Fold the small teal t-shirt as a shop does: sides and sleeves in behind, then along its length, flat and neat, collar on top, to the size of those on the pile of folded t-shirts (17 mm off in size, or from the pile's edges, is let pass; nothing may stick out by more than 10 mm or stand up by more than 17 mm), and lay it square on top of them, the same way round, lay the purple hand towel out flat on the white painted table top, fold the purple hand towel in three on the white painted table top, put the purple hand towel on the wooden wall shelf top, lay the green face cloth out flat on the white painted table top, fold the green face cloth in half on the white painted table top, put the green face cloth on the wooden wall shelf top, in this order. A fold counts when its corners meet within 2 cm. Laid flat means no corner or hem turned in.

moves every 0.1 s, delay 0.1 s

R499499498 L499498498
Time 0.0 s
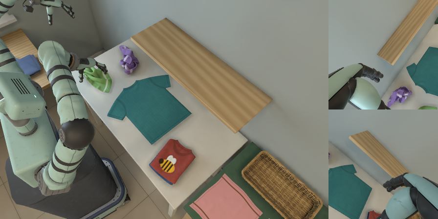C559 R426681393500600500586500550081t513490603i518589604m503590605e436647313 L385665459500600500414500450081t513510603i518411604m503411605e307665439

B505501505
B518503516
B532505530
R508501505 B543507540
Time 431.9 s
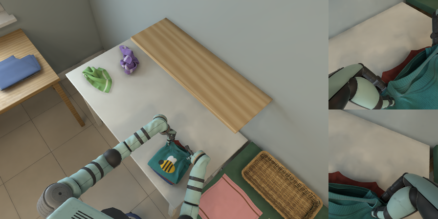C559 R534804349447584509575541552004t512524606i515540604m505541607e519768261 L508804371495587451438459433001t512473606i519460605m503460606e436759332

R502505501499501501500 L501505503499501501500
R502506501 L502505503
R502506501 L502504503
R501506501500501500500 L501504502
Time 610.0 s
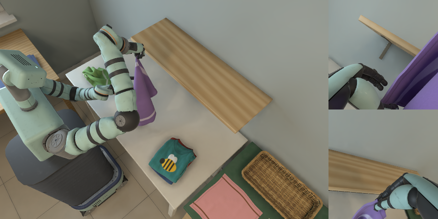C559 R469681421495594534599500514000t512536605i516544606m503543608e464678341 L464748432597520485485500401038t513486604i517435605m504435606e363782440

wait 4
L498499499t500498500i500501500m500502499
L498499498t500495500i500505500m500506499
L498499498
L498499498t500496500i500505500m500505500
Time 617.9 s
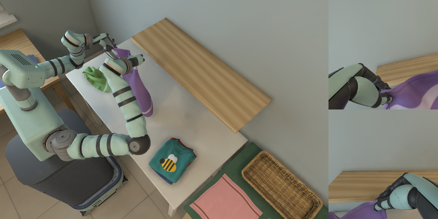C559 R466688421485569570596493527000t512536605i516544606m503543608e473702327 L433705462563577491446536424000t511466605i519458606m503460605e368744477

R497502499506498500500 L484477514508504508500e480462528
R497502499506498500500 L485479512507504507500e481466522
R498502499505498500500 L487481511506503506500e485473515
R498501499504498501500 L489483509506503505500e487477511
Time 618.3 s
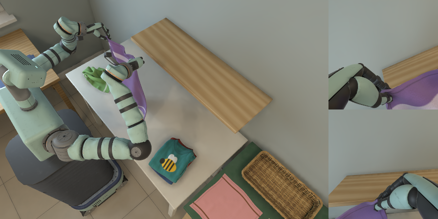C559 R466690421483563576595491529000t512536605i516544606m503543608e474707324 L427697468554584497438537431000t511466605i519458606m503460605e360728487

R498501499504499501500 L491485508505503504500e487480509
R499501500504499500500 L492487507504502504500
R499500500503499500500 L492490505503501503500
R498500499502499500500 L494492504503501502500
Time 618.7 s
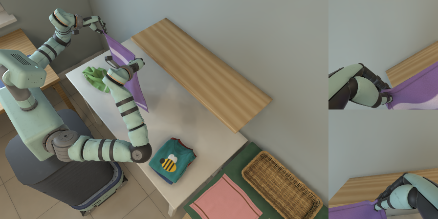C559 R466690421481558579595490530000t512536605i516544606m503543608e474710322 L424692471549587501433538436000t511466605i519458606m503460605e355720490

L496494502
L497496501501501501500
hold
hold
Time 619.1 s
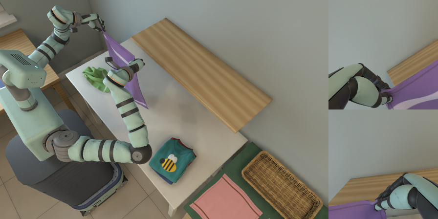C559 R466691421480558579595490531000t512536605i516544606m503543608e474711322 L423691472547588502432538437000t512466605i519458606m503460605e355719491

hold
hold
hold
hold
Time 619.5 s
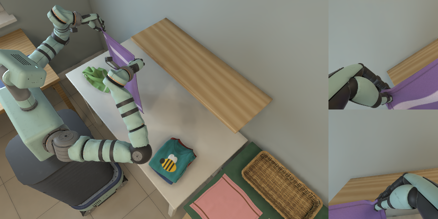C559 R466691421480558579595490531000t512536605i516544606m503543608e474711322 L423691472547588502432538437000t512466605i519458606m503460605e355719491

hold
hold
hold
L498498499
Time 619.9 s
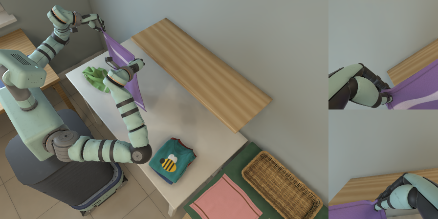C559 R466691421480558579595490531000t512536605i516544606m503543608e474711322 L423691472547588502432538437000t512466605i519458606m503460605e355719491

hold
L499498499
L499498499
hold
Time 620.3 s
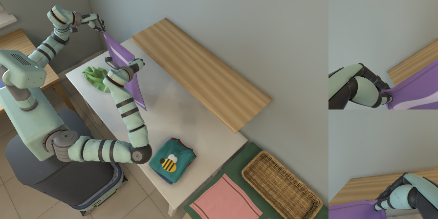C559 R466691421480558579595490531000t512536605i516544606m503543608e474711322 L423690472547588502432538437000t512466605i519458606m503460605e355719491

hold
hold
hold
hold
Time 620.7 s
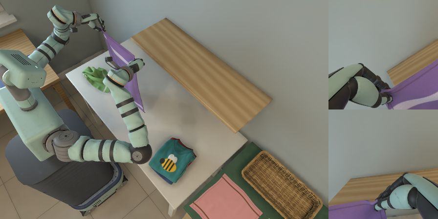C559 R466691421480558579595490531000t512536605i516544606m503543608e474711322 L423690472547588502432538437000t512466605i519458606m503460605e355719491

hold
hold
hold
hold
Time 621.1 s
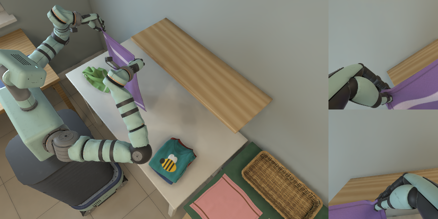C559 R466691421480558579595490531000t512536605i516544606m503543608e474711322 L423690472547588502432538437000t512466605i519458606m503460605e355719491

hold
hold
hold
hold
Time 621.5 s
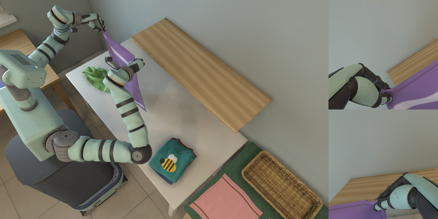C559 R466691421480558579595490531000t512536605i516544606m503543608e474711322 L423690472547588502432538437000t512466605i519458606m503460605e355719491

hold
hold
hold
hold
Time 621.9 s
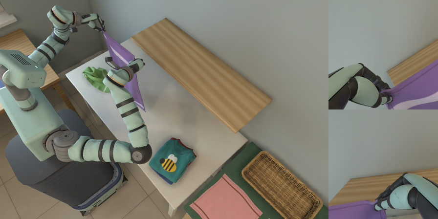C559 R466691421480558579595490531000t512536605i516544606m503543608e474711322 L423690472547588502432538437000t512466605i519458606m503460605e355719491

hold
hold
hold
hold
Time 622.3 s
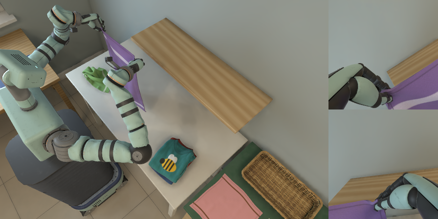C559 R466691421480558579595490531000t512536605i516544606m503543608e474711322 L423690472547588502432538437000t512466605i519458606m503460605e355719491

hold
B493500500
B480499499
R495497497501500499500 B466499499
B454499499
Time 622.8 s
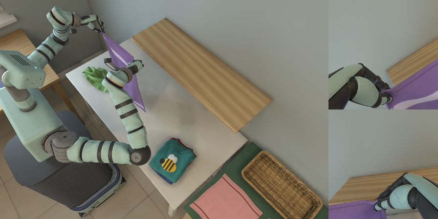C559 R461692417480558579595490530000t512536605i516544606m503543608e468710316 L419691468547588501431537437000t512466605i519458606m503460605e348718485

B446498498
B442498498
B443498498
R503501503 B449499498
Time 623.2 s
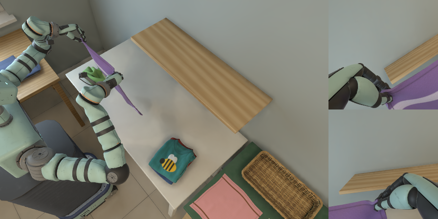C559 R440690397481557580595489530000t512536605i516544606m503543608e449711299 L398690449547588502431538438000t512466605i519458606m503460605e331719469

B459499499
B471499499
B485499499
hold
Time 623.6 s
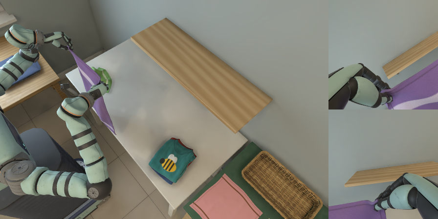C559 R431690388482557580595489529000t512536605i516544606m503543608e439711290 L388690440547588501431538438000t512466605i519458606m503460605e322719460

hold
hold
hold
hold
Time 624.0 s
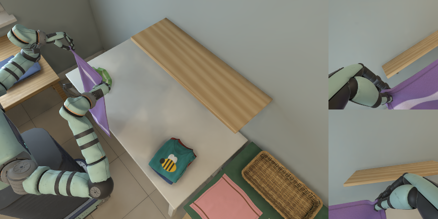C559 R433691390481558580595490530000t512536605i516544606m503543608e439711290 L391691441547588501431537438000t512466605i519458606m503460605e322719460

hold
hold
hold
hold
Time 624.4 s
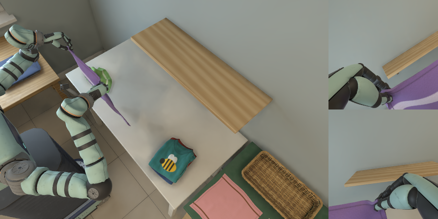C559 R432691389482557580595489529000t512536605i516544606m503543608e439711290 L390690441547588501431538438000t512466605i519458606m503460605e322719460

hold
hold
hold
hold
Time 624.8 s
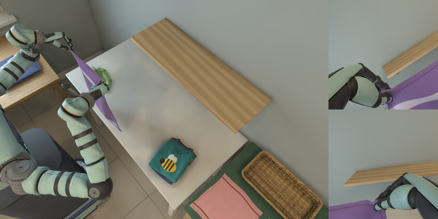C559 R432691389482557580595489529000t512536605i516544606m503543608e439711290 L390690441547588501431538438000t512466605i519458606m503460605e322719460

hold
hold
hold
hold
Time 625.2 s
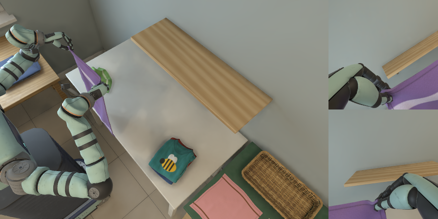C559 R432691389482557580595490529000t512536605i516544606m503543608e439711290 L390690441547588501431538438000t512466605i519458606m503460605e322719460

hold
hold
hold
hold
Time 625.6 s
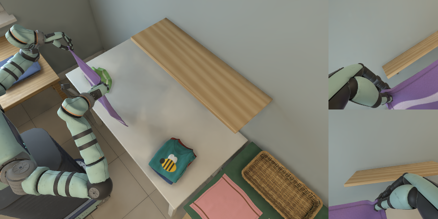C559 R432691389482557580595489529000t512536605i516544606m503543608e439711290 L390690441547588501431538438000t512466605i519458606m503460605e322719460

hold
hold
hold
hold
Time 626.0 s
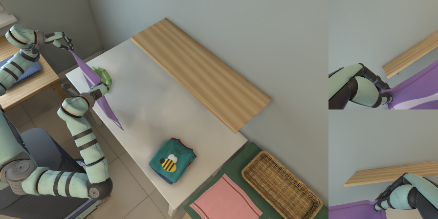C559 R432691389482557580595489529000t512536605i516544606m503543608e439711290 L390690441547588501431538438000t512466605i519458606m503460605e322719460

hold
hold
hold
hold
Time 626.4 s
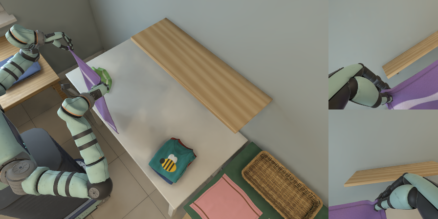C559 R432691389482557580595489529000t512536605i516544606m503543608e439711290 L390690441547588501431538438000t512466605i519458606m503460605e322719460

R494498495498500500500 L493499495500500501500
R488498490496500500500 L487499489
R483499485495500501500 L482499484499499502500
R480500482493500501500 L479500482498499504500
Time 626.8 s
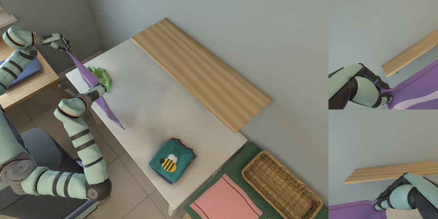C559 R428691385481561577595492530000t512536605i516544606m503543608e438707287 L386691437546589501431536437000t512466605i519458606m503460605e317714462

R482501483491500501500 L481501482498499504500e486480503
R486503486491500501500 L485503485499499504500e489485502
R490508489492500501500 L489509489499500505500e491492502
R493514492492500501500 L493515492498500505500e495499501
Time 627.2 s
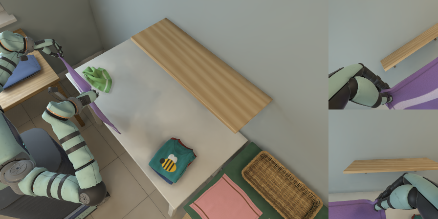C559 R422694379481570569595496530000t512536605i516544606m503543608e436701283 L379694430540592500430531436000t512466605i519458606m503460605e311707463

R495521494492500500500 L495522494498500505500e496507502
R496526495493500500500 L496527495498501505500e497513502
R497527497495499500500 L498527496499501504500e499517502
R499526498497499500500 L499526497499500503500e501518501
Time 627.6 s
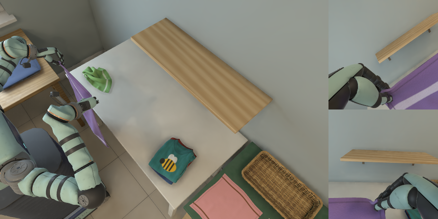C559 R420705377481576562595499531000t512536605i516544606m503543608e436703281 L378705428534594498428524436000t512466605i519458606m503460605e309711464

R500526499498500500500 L500525499499500503500e501520501
R500526499498500500500 L501525499499500503500e501521501
R500525499498500500500 L501525499e500521500
R500525500 L500525500500500502500e500522499
